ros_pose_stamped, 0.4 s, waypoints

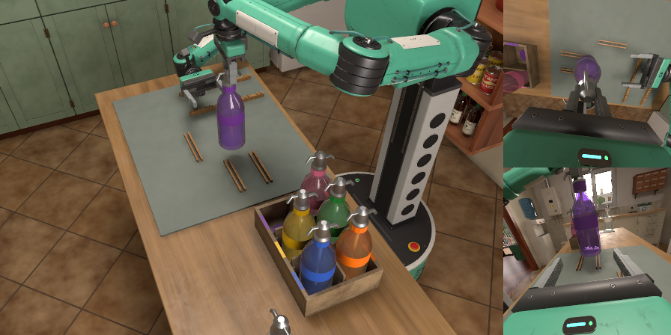R 607 -169 147, -6 100 0, 100 6 2, 100. L 596 -12 322, 1 0 -100, -6 -100 0, 27. Base. Camera 979 984 1055, -28 -64 -71, -91 42 -2
right_pose: {position: {x: 0.6071, y: -0.1685, z: 0.1467}, orientation: {x: -0.481, y: -0.519, z: -0.490, w: 0.510}}
right_gripper: {position: 0.1001}
left_pose: {position: {x: 0.5963, y: -0.0122, z: 0.3221}, orientation: {x: 1.000, y: -0.030, z: 0.004, w: 0.001}}
left_gripper: {position: 0.0266}
base: {forward: 0.0000, left: 0.0000, turn_left: 0.000}

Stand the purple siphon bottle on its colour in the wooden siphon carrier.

right_pose: {position: {x: 0.6088, y: -0.2056, z: 0.1700}, orientation: {x: -0.482, y: -0.517, z: -0.491, w: 0.509}}
left_pose: {position: {x: 0.5945, y: 0.0976, z: 0.3519}, orientation: {x: 0.999, y: -0.054, z: 0.005, w: 0.001}}
left_gripper: {position: 0.0000}
base: {forward: -0.0002, left: -0.0002, turn_left: -0.001}
